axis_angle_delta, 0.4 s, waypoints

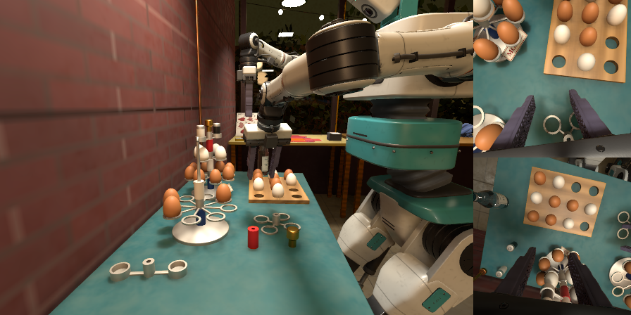R 441 -280 308, 0 -1 -100, 0 100 -1, 56. L 411 -50 127, 8 -37 -93, -98 -21 0, 59. Base. Camera 483 698 339, 1 -98 -21, -100 0 -1

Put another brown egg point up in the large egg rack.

right position: 0.0 0.0 0.0
left position: -6.1 -13.1 -2.9; rotation: -0.32 -0.05 -0.94 6.5
base: 0.0 0.0 0.0
